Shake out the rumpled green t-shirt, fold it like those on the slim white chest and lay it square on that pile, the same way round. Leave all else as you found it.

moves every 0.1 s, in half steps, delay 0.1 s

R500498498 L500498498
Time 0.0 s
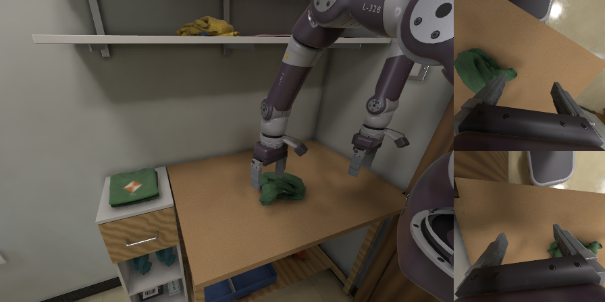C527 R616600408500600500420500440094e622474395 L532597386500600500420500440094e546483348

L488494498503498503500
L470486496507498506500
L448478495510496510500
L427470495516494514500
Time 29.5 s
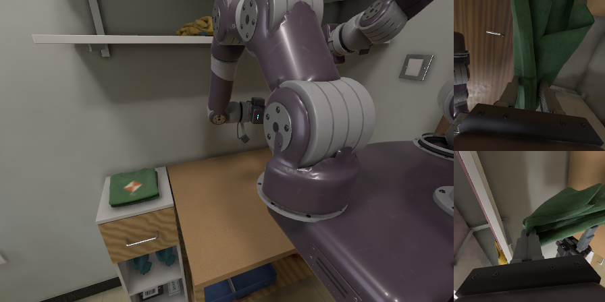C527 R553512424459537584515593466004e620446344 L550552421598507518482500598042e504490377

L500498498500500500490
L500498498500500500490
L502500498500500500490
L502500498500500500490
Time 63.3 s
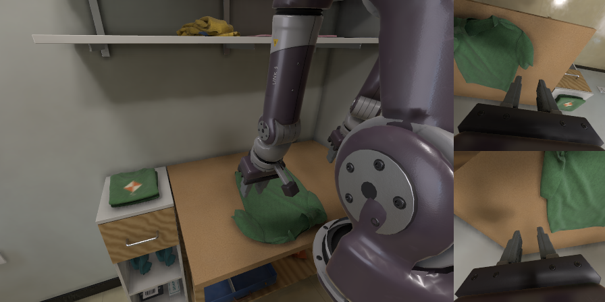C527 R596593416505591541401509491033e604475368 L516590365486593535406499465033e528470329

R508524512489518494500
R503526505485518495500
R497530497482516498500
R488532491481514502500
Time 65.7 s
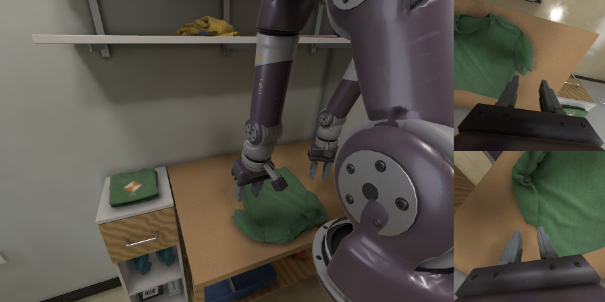C527 R584612413500600500401500516033e597493383 L513599371491597522408500461043e524476337

L491522514489498496500
L494514509494498499500
L500506502498500500500
L500498500
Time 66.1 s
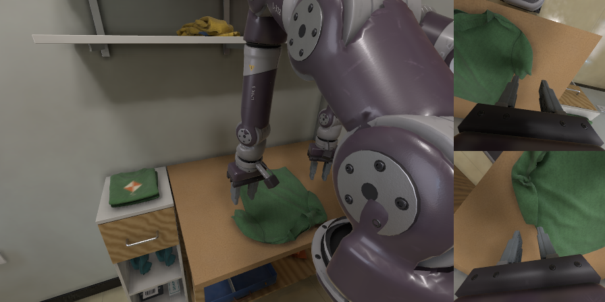C527 R584612413500600500401500516033e597493383 L512604374495599514408501460043e520480347

hold
hold
hold
hold
R498504498500502500506 L502508502
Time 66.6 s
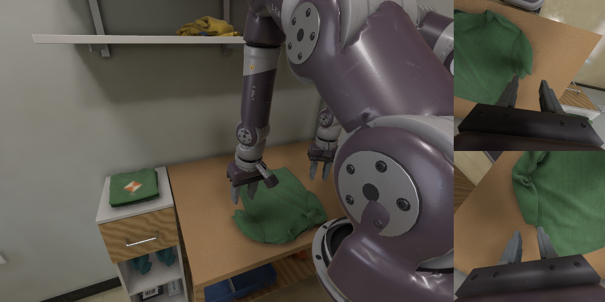C527 R584612413500600500401500516033e597493383 L512604374494599515408501460043e520480347

R495510497500506500500 L503518507498498498500
R490518498500510500500 L501526513497498495500
R488522498500510500500 L501534516497500493500
R489526496500512500500 L499538516495500493500
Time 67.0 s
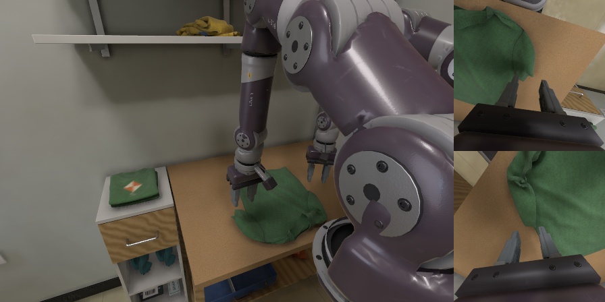C527 R582616413500600500403500522039e595497384 L512610377498599513409503459043e518486351

R493526496500512500500 L498538512495498495500
R495528497502512500500 L498540510495498497500
R497528497502512500500 L496540509494498499500
R498528498500508500500 L494540507494498499500
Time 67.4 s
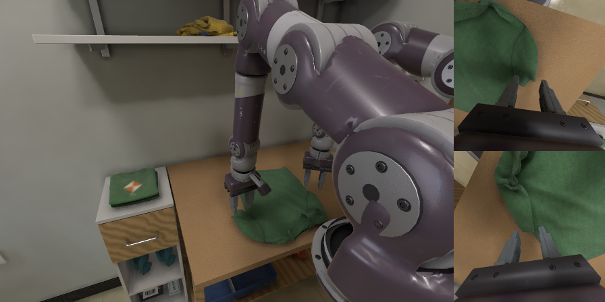C527 R580623413500600500405500531039e593502385 L511619379501600508409504458043e516495355

R500528498500504500500 L493540505494498499500
R500532498 L490540500494498501500
R500530498 L488538498493500503500
R500526498 L490532498494500501500
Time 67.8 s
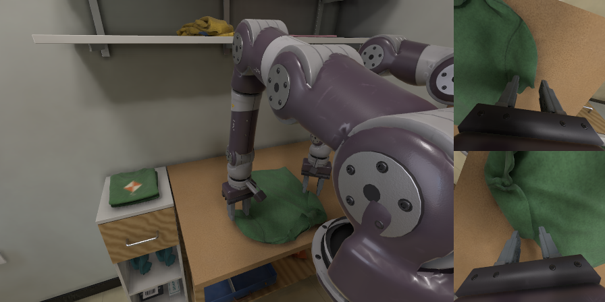C527 R580629413501600500406501533039e592507386 L509627380501600503410502457043e515502357

R502518498 L495522497496498501500
R502508498 L497510497
hold
R500498498
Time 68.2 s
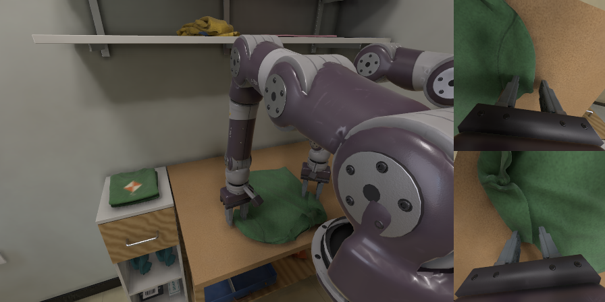C527 R580633413500600500406500533039e592511387 L508632380500600500410500456043e514508358

hold
hold
hold
L502498500
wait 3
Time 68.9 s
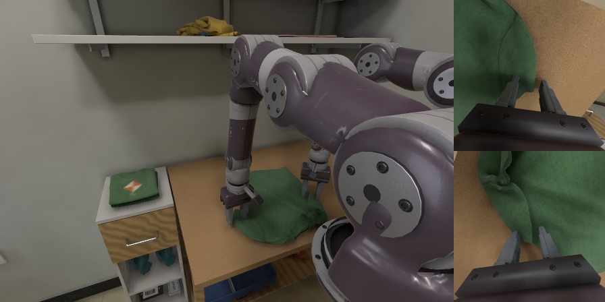C527 R580632413500600500406500533039e592511387 L508632380500600500410500456043e514508358

hold
R500498498500500500490 L500500498
R500498498500500500490 L502504498
R500498498500500500490 L502506498
R502498498500500502490 L500508498
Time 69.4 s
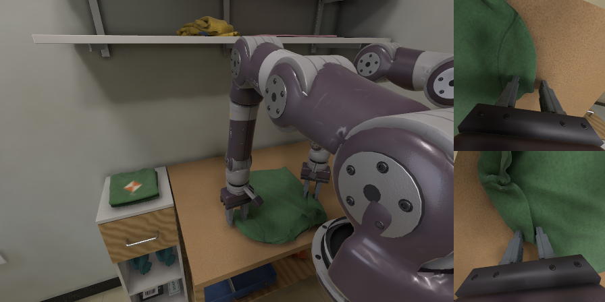C527 R580632413500600500406500533019e592511387 L508633380500600500410500456043e514509359

R502500498500500502491 L500508498
R500500498502500500490 L500506498
R500498498502500500495 L500506498
L500508498
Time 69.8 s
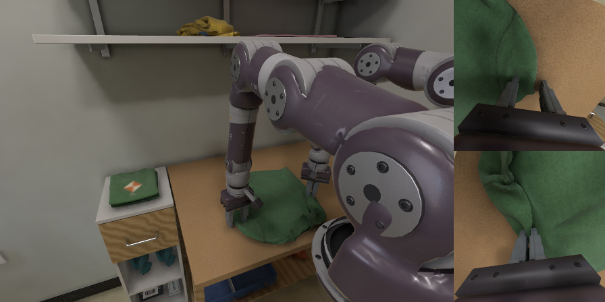C527 R580632413499600500406499533005e592511387 L508635380500600500410500456043e514511359

L500508498
L500498498
hold
R500498500500500500490
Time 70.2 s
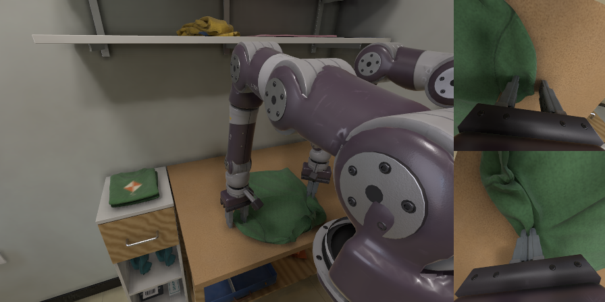C527 R580632413499600500406499533005e592511387 L508635380500600500410500456043e514511359

R500498498
hold
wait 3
L500500498500500500460
L500500498500500500460
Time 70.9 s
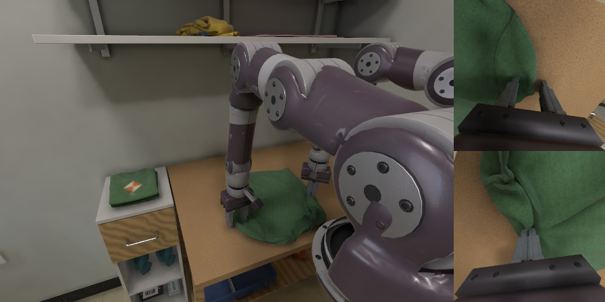C527 R580632413499600500406499533004e592511387 L508635380500600500410500456043e514511359

L500500498500500500466
hold
hold
L500502498
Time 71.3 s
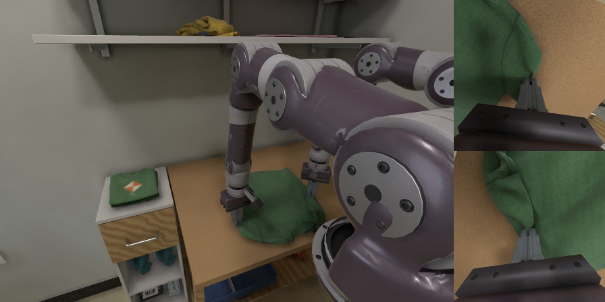C527 R580632413499600500406499533004e592511387 L508635380500600500410500456003e514511359

hold
hold
hold
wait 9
R505488497500502500500 L499502496500498500500
